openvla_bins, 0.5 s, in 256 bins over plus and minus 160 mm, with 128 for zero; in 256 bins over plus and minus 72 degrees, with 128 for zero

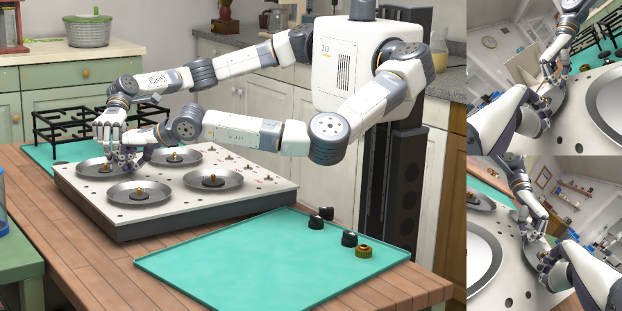R -312 1 1818, -4 99 -10, -11 -10 -99, 0, tips 14 38 123, 23 52 125, 5 51 123, -10 43 56, -22 42 51. L -259 29 1735, -37 83 42, 86 48 -18, 0, tips 14 -36 123, 23 -51 125, 6 -50 123, -10 -43 56, -22 -42 51. Base. Camera 628, 1 -95 -30

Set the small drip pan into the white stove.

129 126 128 128 128 128 0 126 110 135 129 136 131 128 134 130 128 128 128 128 128 128 129 126 127 128 128 128 3 126 146 134 130 120 131 128 124 129 128 128 128 128 128 128 128 128 128
